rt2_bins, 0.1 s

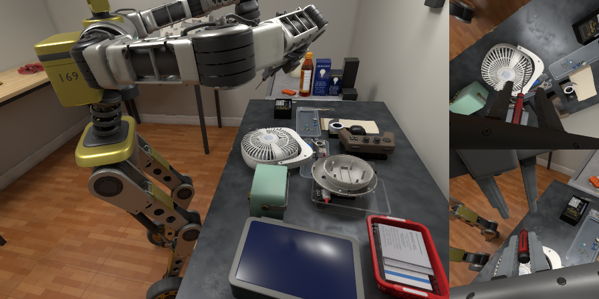R 470 -110 1024, -15 70 -70, 95 29 9, 14. L 453 -56 1032, 13 -13 -98, 95 29 9, 33. Base. Camera 179 -799 1271, 16 81 -57, 97 -25 -8

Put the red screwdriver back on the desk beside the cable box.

0 128 128 128 128 128 128 254 130 122 122 128 128 128 177 128 128 128
